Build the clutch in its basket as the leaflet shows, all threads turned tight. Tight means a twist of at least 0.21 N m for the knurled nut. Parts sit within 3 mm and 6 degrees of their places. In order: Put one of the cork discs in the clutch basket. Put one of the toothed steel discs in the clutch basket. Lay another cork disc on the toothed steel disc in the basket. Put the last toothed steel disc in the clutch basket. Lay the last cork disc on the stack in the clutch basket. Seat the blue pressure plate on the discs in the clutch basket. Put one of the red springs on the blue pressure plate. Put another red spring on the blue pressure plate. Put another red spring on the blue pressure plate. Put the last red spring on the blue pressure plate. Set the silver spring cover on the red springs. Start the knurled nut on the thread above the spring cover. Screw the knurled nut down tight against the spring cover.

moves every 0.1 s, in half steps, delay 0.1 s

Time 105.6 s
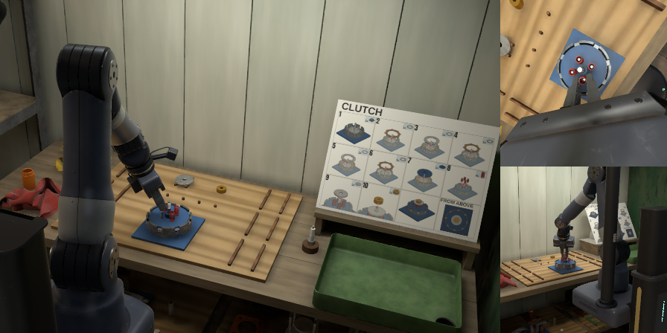C529 R452712574533593517547500412013e429595507

R499526497
R498524499
R500520500
hold
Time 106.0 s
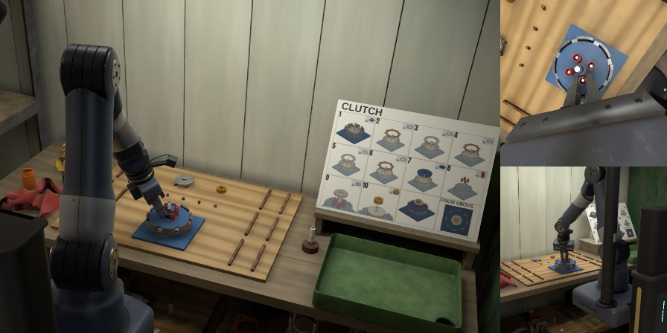C529 R452717574533593517547500412014e429596511

R501504498
hold
hold
R501500498500502500505
hold
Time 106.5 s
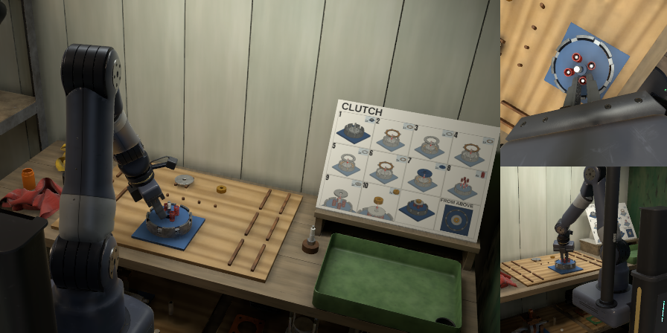C529 R452717574533593517547500412015e429596512

hold
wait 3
R503482499
R502462501
R501442503
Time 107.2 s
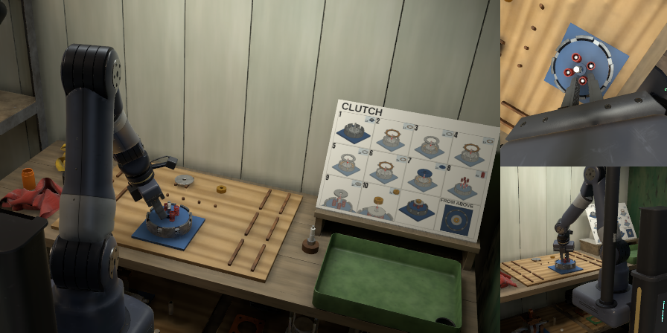C529 R452715574533593517547500412019e429595509

R501432510500498500500
R506446531500494500500
R509468555501490498540
R511492581502486496540
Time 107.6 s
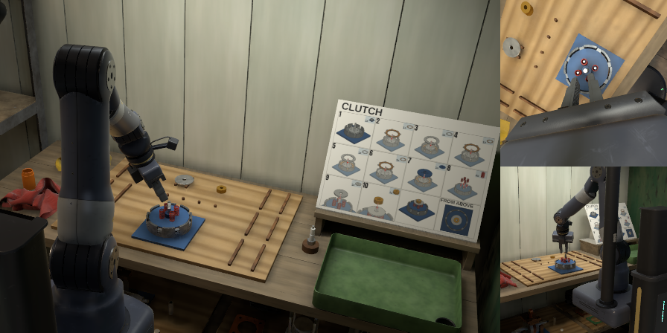C529 R452703579532593518549500413019e429594505

R512506595502484496540
R513518605504482497540
R513526602504482497532
R513528602504482497500
